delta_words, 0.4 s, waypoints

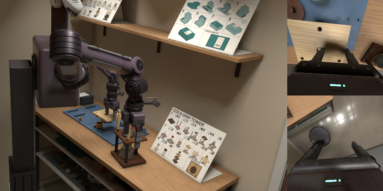R 10 582 1147, 0 100 0, 38 0 -92, 110. L -130 858 1962, 1 100 0, 68 0 -73, 67. Base. Camera 997, 3 33 94, 100 -10 0

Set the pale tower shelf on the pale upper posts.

R right 0 tipaway 0 L up 1 tipaway 0 close 10 B527407526
